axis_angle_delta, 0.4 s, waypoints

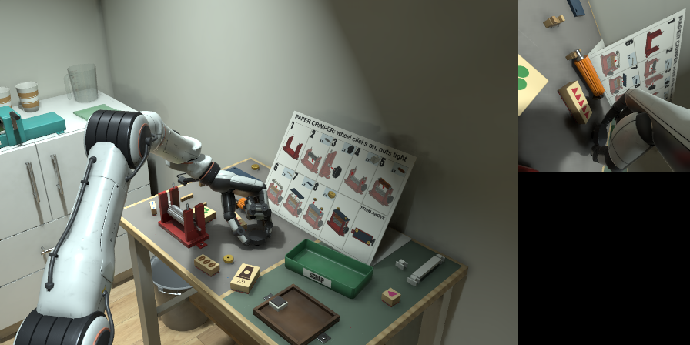R 708 90 29, -25 -55 -80, 91 -42 0, 25, tips 21 34 176, 22 99 178, 9 61 94, -14 58 84, -30 58 75. Base. Camera -246 -558 831, 73 49 -47, 55 -83 0

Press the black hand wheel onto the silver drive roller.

position: -0.4 0.2 4.3; rotation: 0.95 -0.30 0.02 3.9; gripper: 1.0; thumb: 0.3 3.5 -1.1; index: 0.5 -3.5 -1.1; middle: 0.0 0.2 -0.4; ring: -0.1 0.2 -0.4; little: 0.0 0.1 -0.3
base: 0.0 0.0 0.0
